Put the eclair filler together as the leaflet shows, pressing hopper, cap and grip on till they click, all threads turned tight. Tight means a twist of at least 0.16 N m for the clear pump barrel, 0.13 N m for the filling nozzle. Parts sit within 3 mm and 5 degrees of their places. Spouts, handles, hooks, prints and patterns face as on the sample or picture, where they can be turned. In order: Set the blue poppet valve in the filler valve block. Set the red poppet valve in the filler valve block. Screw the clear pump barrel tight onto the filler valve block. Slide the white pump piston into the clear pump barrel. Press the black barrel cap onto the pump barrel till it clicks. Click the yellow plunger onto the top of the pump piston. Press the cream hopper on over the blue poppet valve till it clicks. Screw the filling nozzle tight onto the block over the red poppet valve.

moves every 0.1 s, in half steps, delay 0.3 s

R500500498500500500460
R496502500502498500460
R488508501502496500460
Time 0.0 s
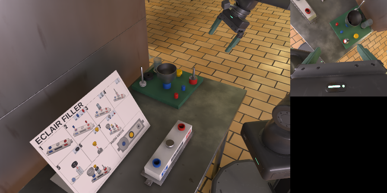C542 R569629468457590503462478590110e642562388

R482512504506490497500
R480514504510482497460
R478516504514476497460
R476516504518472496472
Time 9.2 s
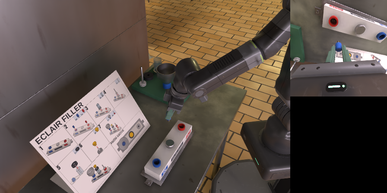C542 R510675405470595506483501402019e601564397

R465500405500482502500
R468504410500484502500
R473508422498486502500
R479512440498490500500
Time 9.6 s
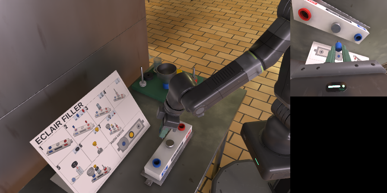C542 R502675384469595502496501400019e596567391

R484516459
R492516479
R499510492
hold
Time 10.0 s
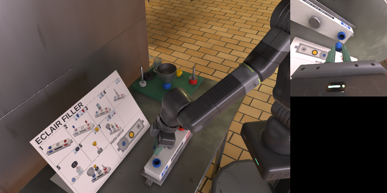C542 R497678370469595499503500400019e590570385

R502500502500498502500
hold
R502498502500500500500
R502502502
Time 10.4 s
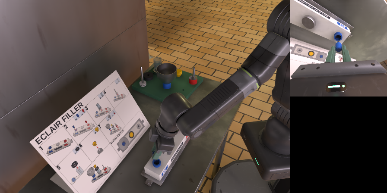C542 R496679369468595499504500400019e589570384

R504514502
R506524501
R506530499
R504530500
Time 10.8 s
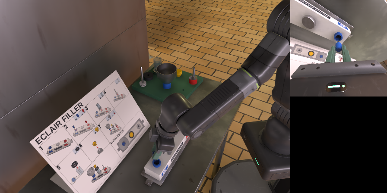C542 R496681369468595499504500400019e588570384

R502528500
R502522502
R502518502
R502512502
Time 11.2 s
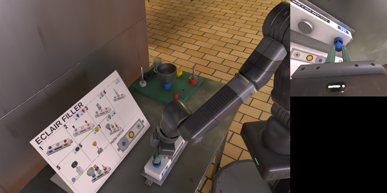C542 R497687369468595499504500400019e585572382

hold
hold
hold
hold
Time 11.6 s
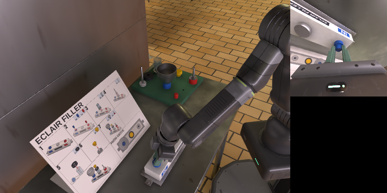C542 R497690369468595499504500400019e583573382

R502500502
hold
R502500504
hold
hold
R502500502500500500516
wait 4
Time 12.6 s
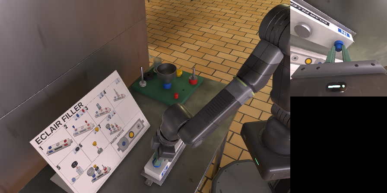C542 R497690369468595499504500400021e583573382

hold
R502488502500500502505
R502476504
R507462515500502500500
R511454533500506500500
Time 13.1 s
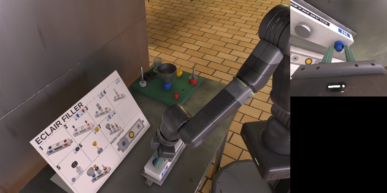C542 R497690369468595499504500400040e584573382

R520454563500510500500
R528462586500514498500
R531470598500518498500
R533476599500518498500
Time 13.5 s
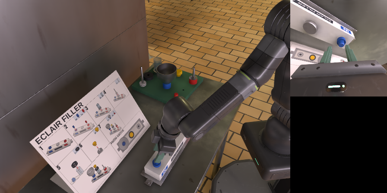C542 R498682374467594500501500400040e590569387

R533478599500518500500
R533480601500520500500
R531480602502520500500
R531480602502518498500
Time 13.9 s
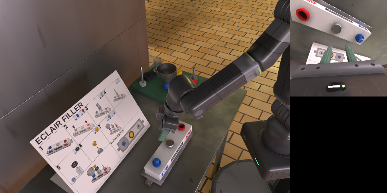C542 R505676395469595503489500401040e598565395

R531480600502518500500
R531480600500518500500
R533480601500518500500
R531482602502520500500
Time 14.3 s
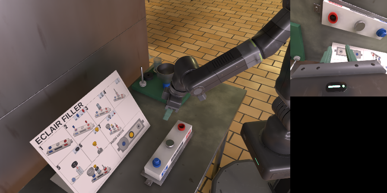C542 R511672417470595508475500403040e605563401

R531482600502520500500
R531482600502518500500
R531486596502516502500
R528492588502516502500
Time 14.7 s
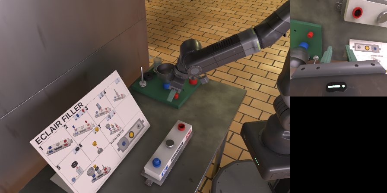C542 R518668438471595512462500408040e608563405

R522498572502512500500
R517504555502508500500
R511510533
R505514516
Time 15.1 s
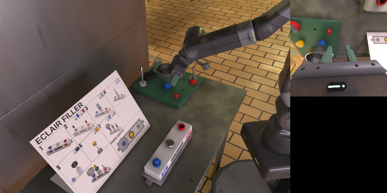C542 R524666458472595515451500413040e609563409

hold
R502502500
hold
hold
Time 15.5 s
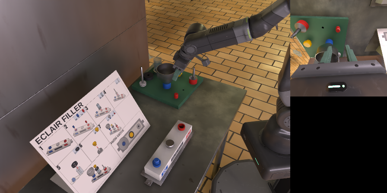C542 R526668465472595517449500414040e607563411

hold
hold
R500498498
R500498496
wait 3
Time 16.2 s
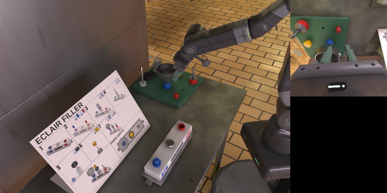C542 R526668465472595517449500414040e607563411

R500510500
R500524498
R502544498
R502562498
R502578500
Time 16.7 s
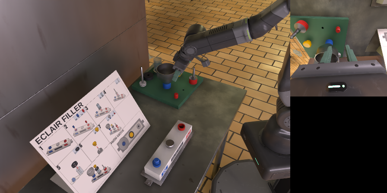C542 R525670464472595517449500414040e605564411

R500582500
R500570498
R502554498
R502536498
